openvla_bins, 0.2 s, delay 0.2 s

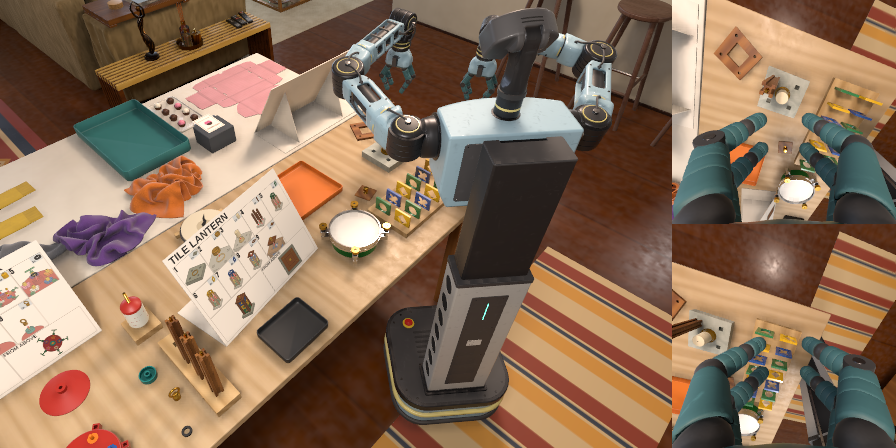R 468 -430 1585, 1 69 73, 90 32 -31, 36, tips 19 -26 131, 19 26 131, -19 26 131, -19 -26 131. L 208 -476 1632, 0 69 72, 90 32 -30, 35, tips 19 26 131, 19 -26 131, -19 -26 131, -19 26 131. Base. Camera 1157, -1 -69 -72

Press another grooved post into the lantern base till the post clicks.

129 127 129 128 128 128 83 128 128 128 128 128 128 128 128 128 128 128 128 129 127 129 128 128 128 80 128 128 128 128 128 128 128 128 128 128 128 128 117 156 145
